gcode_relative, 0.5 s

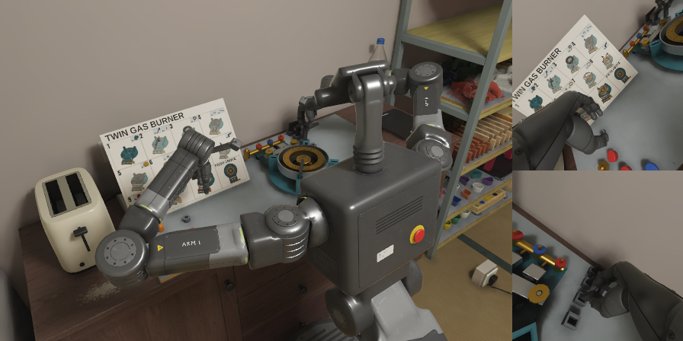R 617 -273 92, 0 1 -100, 100 -1 0, 5, tips 15 37 124, 24 57 125, 6 57 125, -10 40 60, -21 40 54. L 421 251 167, 0 0 -100, -97 26 0, 34, tips 15 -23 124, 23 -71 126, 6 -71 126, -10 -40 66, -22 -39 60. Base. Camera -426 557 847, 71 -40 -59, -53 -85 -5

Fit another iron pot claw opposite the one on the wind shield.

T1 G91 G1 X-0.2 Y0.0 Z5.8 A0.0 B0.0 C0.0 S0.0
T1 M100 (ring) 0.2 1.0 -2.5
T1 M100 (little) -0.9 0.3 -2.8
